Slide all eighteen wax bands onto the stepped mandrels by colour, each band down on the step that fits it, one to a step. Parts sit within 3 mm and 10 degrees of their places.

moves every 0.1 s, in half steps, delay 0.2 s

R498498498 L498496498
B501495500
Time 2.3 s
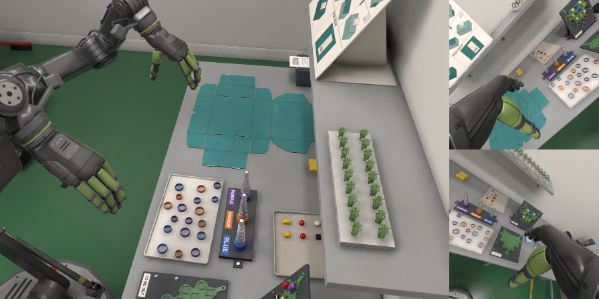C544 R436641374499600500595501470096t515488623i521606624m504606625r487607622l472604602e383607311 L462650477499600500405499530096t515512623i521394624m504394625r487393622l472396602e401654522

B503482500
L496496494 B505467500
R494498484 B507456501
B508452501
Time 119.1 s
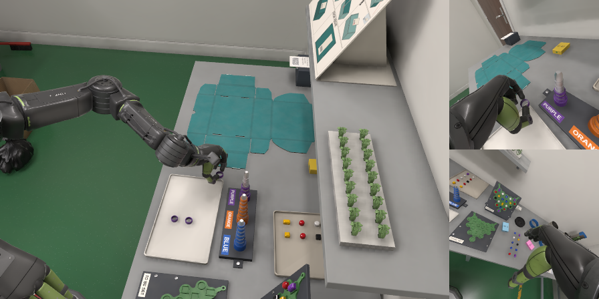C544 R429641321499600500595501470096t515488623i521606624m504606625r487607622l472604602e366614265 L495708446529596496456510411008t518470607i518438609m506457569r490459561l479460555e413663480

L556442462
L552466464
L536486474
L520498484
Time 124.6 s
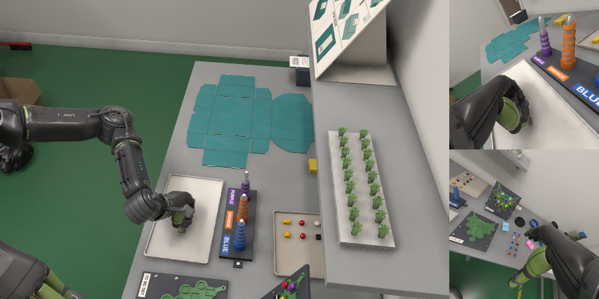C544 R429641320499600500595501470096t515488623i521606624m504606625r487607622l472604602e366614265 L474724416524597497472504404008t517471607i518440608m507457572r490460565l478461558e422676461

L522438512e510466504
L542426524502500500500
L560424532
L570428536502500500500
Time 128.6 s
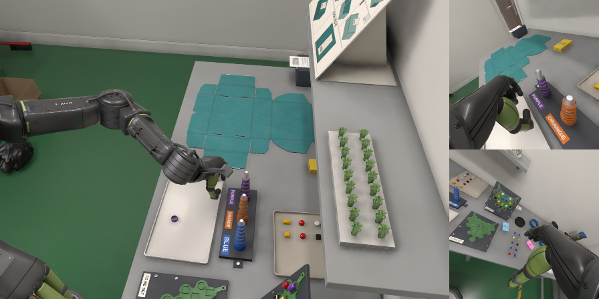C544 R429641321499600500595501470096t515488623i521606624m504606625r487607622l472604602e366614265 L493708432524597500471507404019t517477606i517429608m507457573r490460564l478461558e424664465

L412534456498500504500e494522500
L416534458500498504500e502504494
L430530464500498504500e508490492
L448524472e508490492
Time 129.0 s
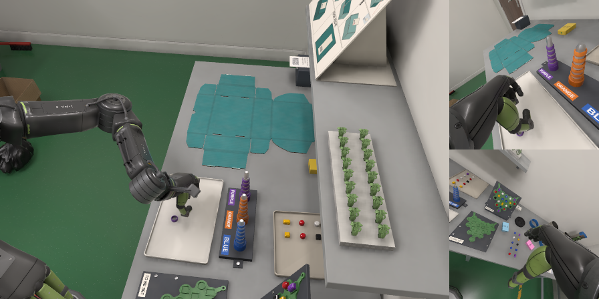C544 R429641321499600500595501470096t515488623i521606624m504606625r487607622l472604602e366614265 L474716423522597499471505404019t517477606i517430608m507457574r490460566l478461559e421669467

L466520482e506496492
L482514490e502504496
L492510496
hold
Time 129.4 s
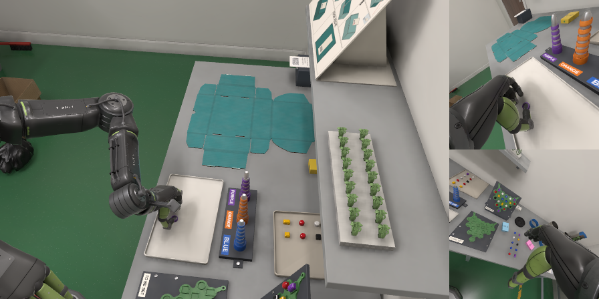C544 R429641320499600500595501470096t515488623i521606624m504606625r487607622l472604602e366614265 L464721418521598499472505404019t517477606i517430608m507457574r490460566l478461559e422668465

hold
hold
L500506500t500495500i500505500
L500512500
L498508500i501505500
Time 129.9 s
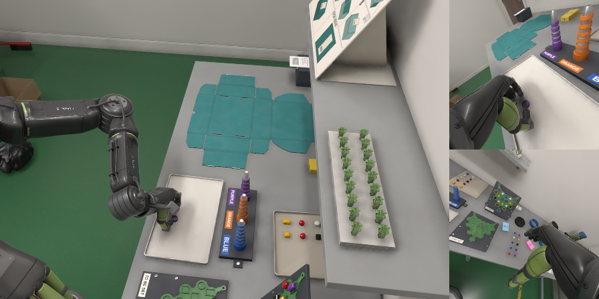C544 R429641320499600500595501470096t515488623i521606624m504606625r487607622l472604602e366614265 L464722418521598499472505404018t517477606i517430608m507457574r490460566l478461559e422669465

L498502500i501505500
Lt501498500i501505500
Li500505500
Lt500497500i500505500
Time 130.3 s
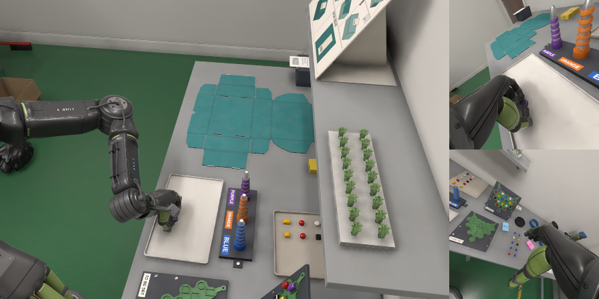C544 R429641320499600500595501470096t515488623i521606624m504606625r487607622l472604602e366614265 L464724418521598499472505404010t517472606i518437608m507457574r490460566l478461559e422670465

Lt500496500i501505500
Lt500500499i500501499
Lt500499499i500502498m500500498r500500498l501500498
L498494500m500500497r500500497
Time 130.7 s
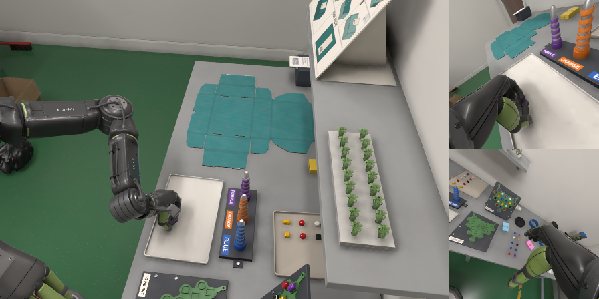C544 R429641320499600500595501470096t515488623i521606624m504606625r487607622l472604602e366614265 L464724418521598499472505404006t518470607i518441609m507457574r490460566l478461559e422670465

L502486502t500497499i500503499m500500497l501500497
L516470508m500500497r500500497
L534458514r500499498l500499498
L554450520m500500498
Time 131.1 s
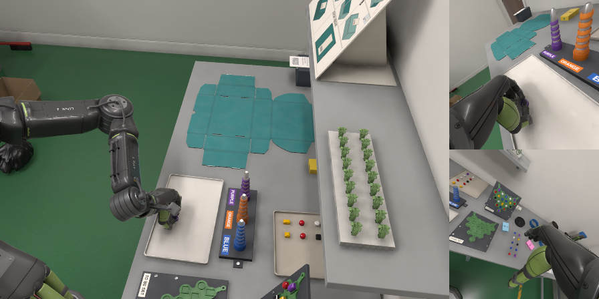C544 R429641320499600500595501470096t515488623i521606624m504606625r487607622l472604602e366614265 L464722418521598499472505404006t518469606i518440608m507457571r490460563l479461557e422669465

L570444526
L576440530
L578440530502502498500e512462492
L578440530
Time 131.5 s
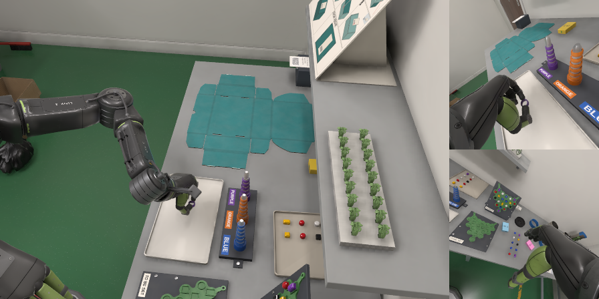C544 R429641320499600500595501470096t515488623i521606624m504606625r487607622l472604602e366614265 L478711423520598499472505404006t518469607i518440608m507457569r490459561l479460555e423664466

L578442528502500498500
L578444528
L576448528
L566460526502500498500
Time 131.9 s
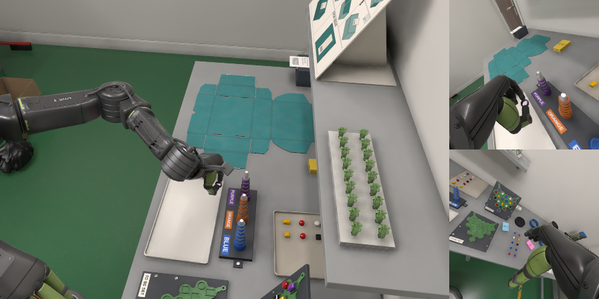C544 R429641321499600500595501470096t515488623i521606624m504606625r487607622l472604602e366614265 L496699430521598500472506404006t518469607i518440608m507457569r490459561l479460555e426657463

L552474520
L536488514
L520500508
L508502502
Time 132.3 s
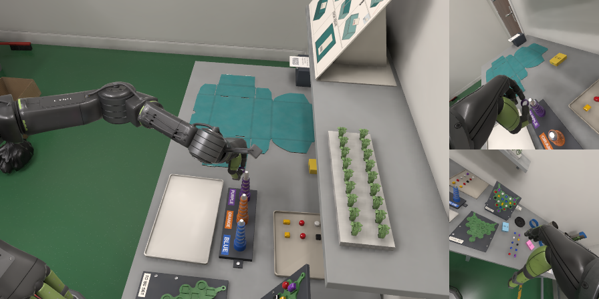C544 R429641321499600500595501470096t515488623i521606624m504606625r487607622l472604602e366614265 L510692435521598501472507404006t518469607i518440608m507457569r490459561l479460555e429652456

L502500502
hold
hold
L498498498
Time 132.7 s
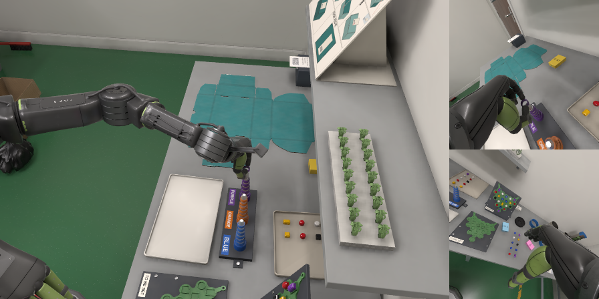C544 R429641321499600500595501470096t515488623i521606624m504606625r487607622l472604602e366614265 L512692436521598501472507404006t518469607i518440608m507457569r490459561l479460555e430652454

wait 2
L498504500
L498510500
L498516500
L496520500
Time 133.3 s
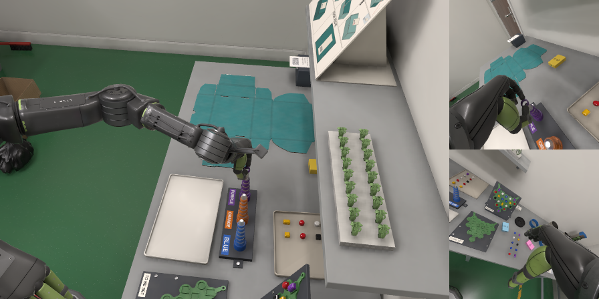C544 R429641321499600500595501470096t515488623i521606624m504606625r487607622l472604602e366614265 L512694436521598501472507404006t518469607i518440608m507457569r490459561l479460555e430653454

L496518498
L498514498e502498496
L498508498e502498496
L498502498
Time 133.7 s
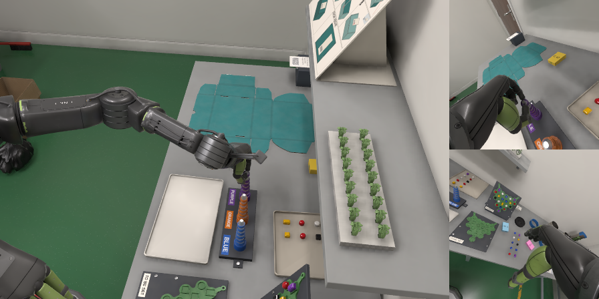C544 R429641321499600500595501470096t515488623i521606624m504606625r487607622l472604602e366614265 L512698436521598501472507404005t518469606i518440609m507457569r490459561l479460555e430655454

L496502498
hold
hold
hold
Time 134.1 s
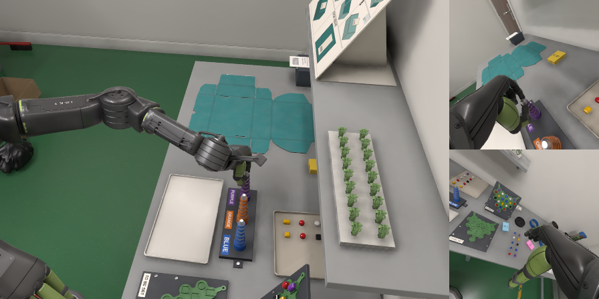C544 R429641321499600500595501470096t515488623i521606624m504606625r487607622l472604602e366614265 L512699436521598501472507404005t518469606i518440609m507457569r490459561l479460555e430655454

Lt500499500i500502499
L494498500t500501500i500501500
L484496502t500502500i500498500
L470492506t500505500i500496500
